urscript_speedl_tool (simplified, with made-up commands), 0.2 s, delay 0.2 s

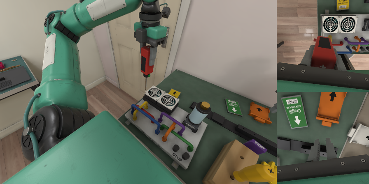R 579 358 241, 0 100 0, 94 0 -34, 16. L 36 202 379, 0 100 0, 61 0 -79, 42. Base. Camera 472, 0 71 70, 100 0 0

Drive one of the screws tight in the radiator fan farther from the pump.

right: speedl(in_tool([0.000, 0.000, 0.000, 0.00, 0.00, 0.00]), a=5)
right: rq_move(219)
left: speedl(in_tool([-0.004, 0.002, 0.015, 0.00, 0.00, 0.00]), a=5)
left: rq_move(204)
set_base([0.000, 0.000, 0.00])
